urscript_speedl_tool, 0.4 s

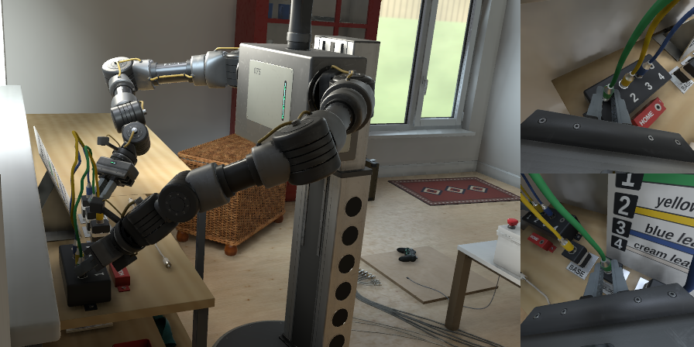R -389 518 1395, -35 66 -67, -88 0 47, 16. L -316 530 1041, -70 66 28, 37 0 93, 16. Base. Camera 601, 2 29 96, 100 -7 0

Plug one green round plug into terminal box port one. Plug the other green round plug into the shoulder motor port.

speedl(in_tool([0.000, 0.000, 0.000, 0.00, -0.01, 0.00]), a=5) # right
rq_move(184) # right
speedl(in_tool([-0.001, 0.000, -0.001, -0.01, 0.01, -0.01]), a=5) # left
rq_move(184) # left
set_base([0.000, 0.000, 0.000])
